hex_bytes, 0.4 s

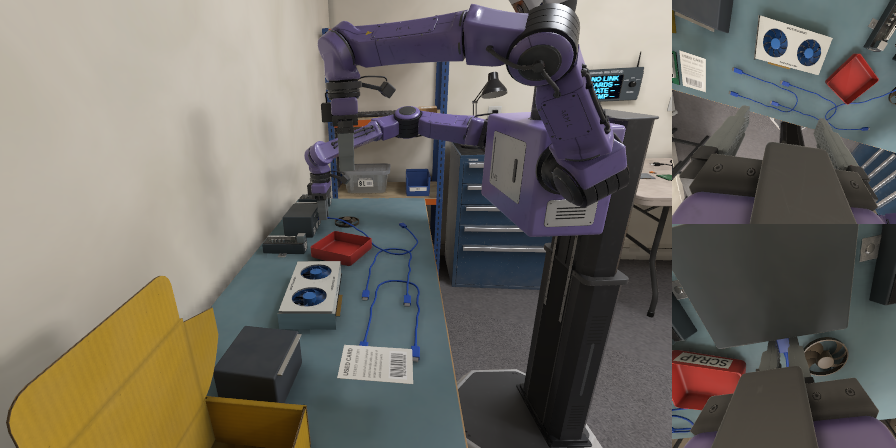R -68 451 1224, 1 100 -1, 16 0 99, 16. L 13 165 778, 0 100 0, 3 0 100, 94. Base. Camera 507, -2 37 93, 100 6 0

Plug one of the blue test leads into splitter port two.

89F801804800800800FFB8008008008008008000008018007FE
